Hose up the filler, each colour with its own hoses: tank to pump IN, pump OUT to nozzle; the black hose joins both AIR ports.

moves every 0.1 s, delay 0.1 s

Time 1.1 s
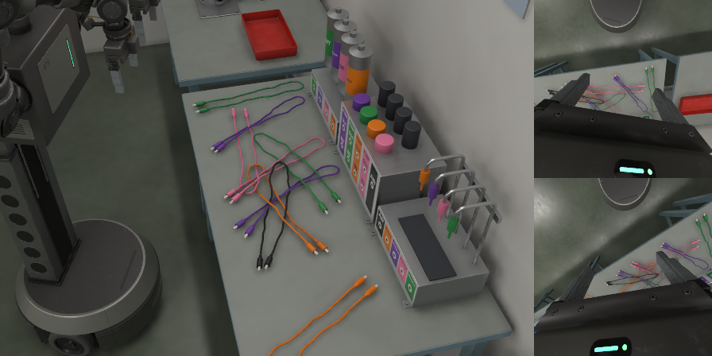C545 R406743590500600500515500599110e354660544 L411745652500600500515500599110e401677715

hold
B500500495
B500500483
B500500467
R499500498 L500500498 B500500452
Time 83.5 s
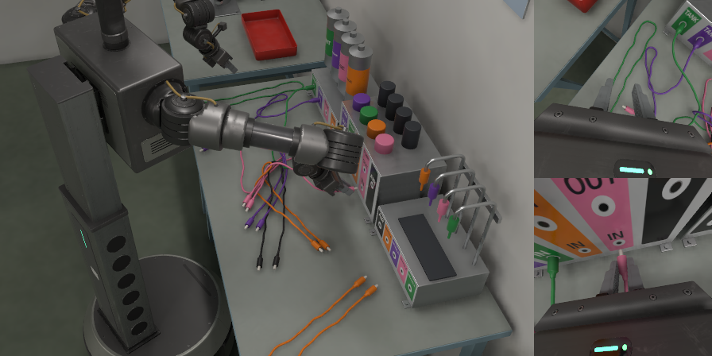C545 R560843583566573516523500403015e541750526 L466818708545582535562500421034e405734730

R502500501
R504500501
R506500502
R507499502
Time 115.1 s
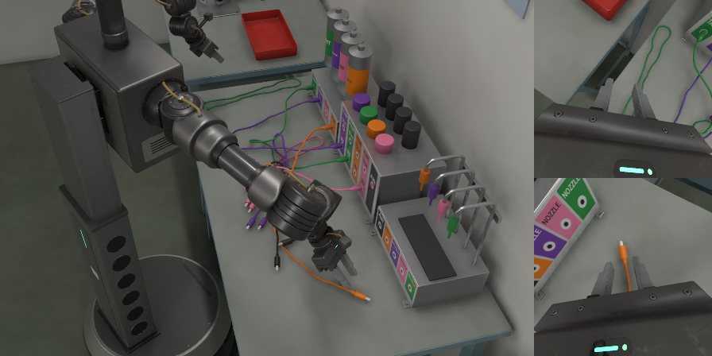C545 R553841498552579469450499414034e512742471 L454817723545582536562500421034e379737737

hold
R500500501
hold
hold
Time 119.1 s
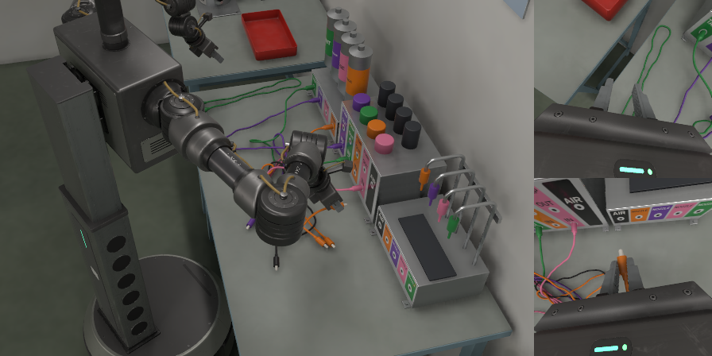C545 R544809539543588519540500408015e504737464 L454817723545582536562500421034e379737737

R491498541498509505500e552491558 Le500501500
R492499532499514503500e543476558 Le499501500
R494498528499517502500e539464565
R493500528499523501500e537459578
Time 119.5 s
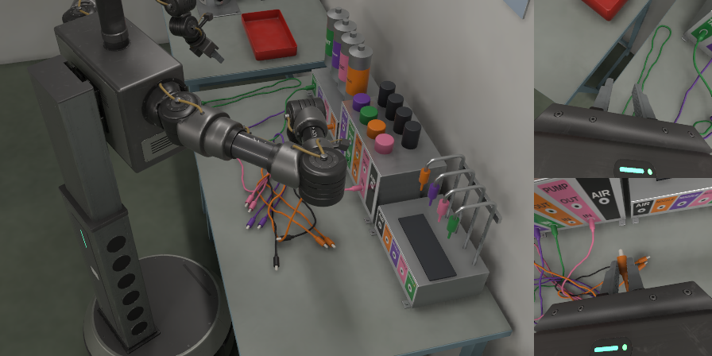C545 R541808555538592512529500404015e526734487 L454817723545582536562500421034e379737737

R494504534500527500500e531457597
R496510544500528497500e524459615
R500517551500521494500e510471622
R505525554500506491500e501495607
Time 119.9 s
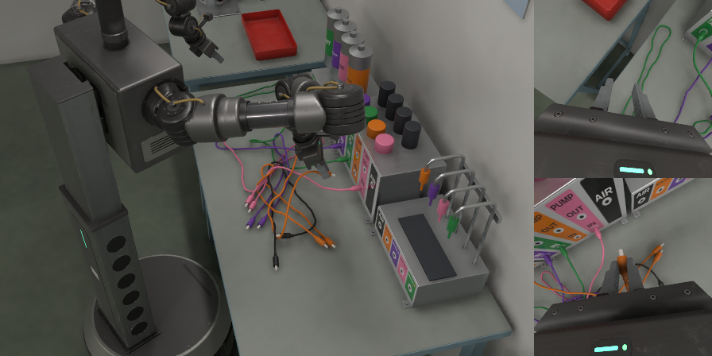C545 R539810569542591498495500400015e539717524 L454817723545582536562500421034e379737737

R510532553500492489500
R515537550501480488500
R520540544502477488500
R524542535502480490500
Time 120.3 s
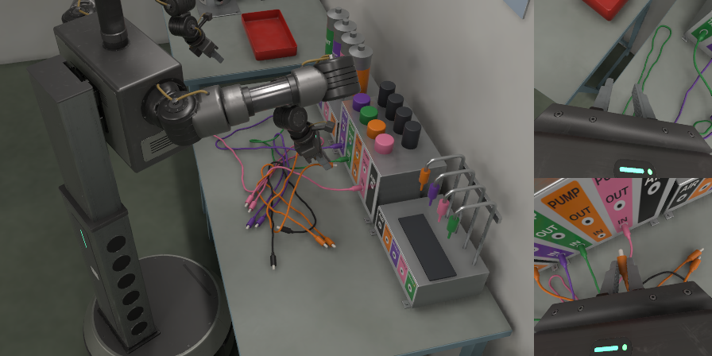C545 R544823590555583504507499400015e540722558 L454817723545582536562500421034e379737737

R525539524502487494500e507549475
R523533513501493497500e506547464
R519526505e503539467
R512518501e501524479
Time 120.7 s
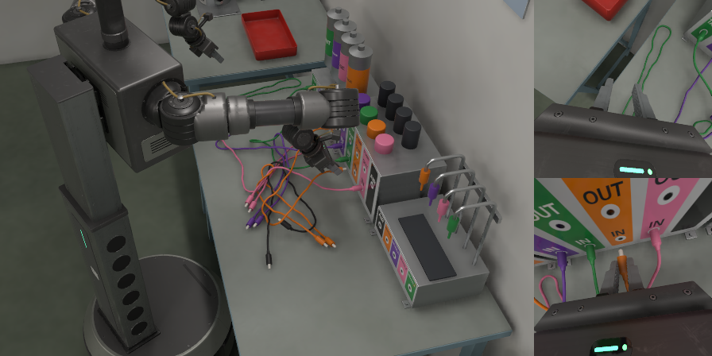C545 R553838599560579513522499403015e541741554 L454817723545582536562500421034e379737737

R507510500
R502504500
hold
hold
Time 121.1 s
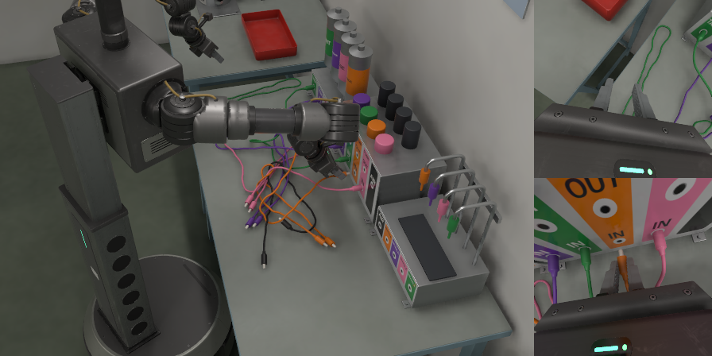C545 R555842599560579514523500403015e542747549 L454817723545582536562500421034e379737737

hold
hold
hold
hold
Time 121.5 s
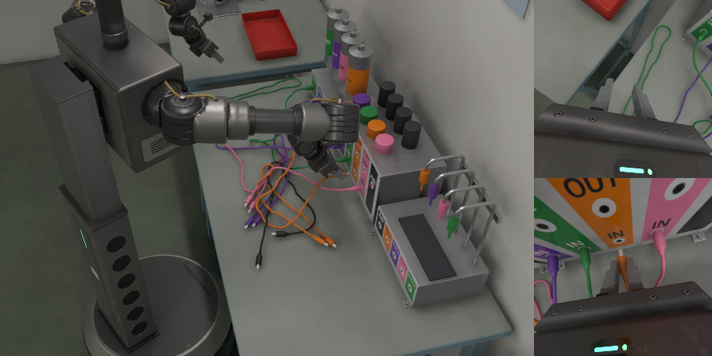C545 R555842599560579514523500403015e542747548 L454817723545582536562500421034e379737737

hold
hold
R504500500
R507500501
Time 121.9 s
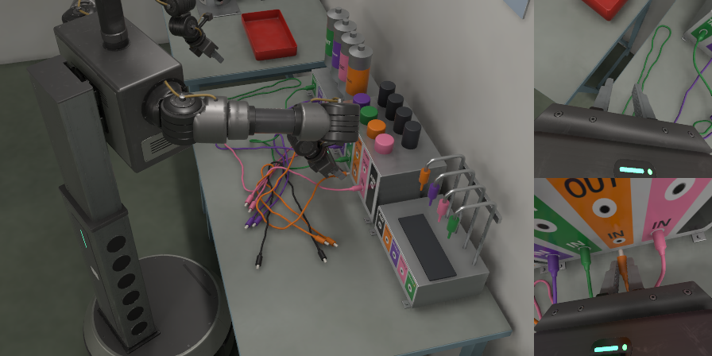C545 R556842599560579514523500403015e542747548 L454817723545582536562500421034e379737737

R509500502
R508499502
R508499502
R508500502
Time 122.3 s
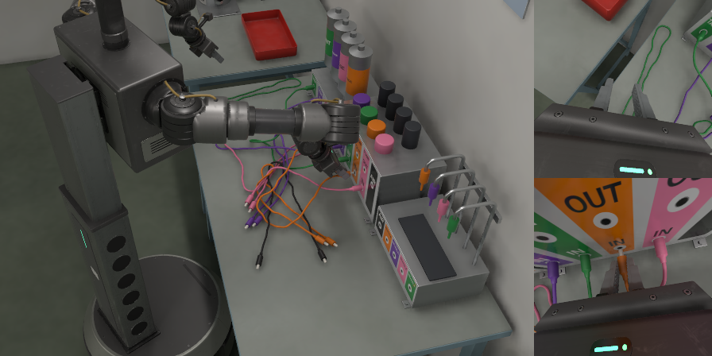C545 R559842600560579514523500403015e542747547 L454817723545582536562500421034e379737737

R509500502
R510499501
R509499501
hold
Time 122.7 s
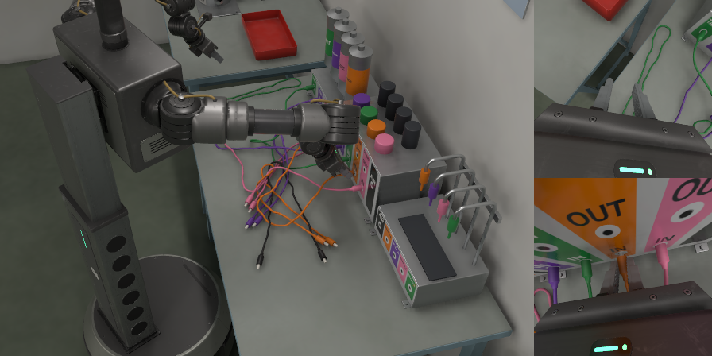C545 R561842600559580514524500403015e542746546 L454817723545582536562500421034e379737737

hold
R510500501501501497500
R514500501501501496500
R517500501501501496500
R519500502501501496500
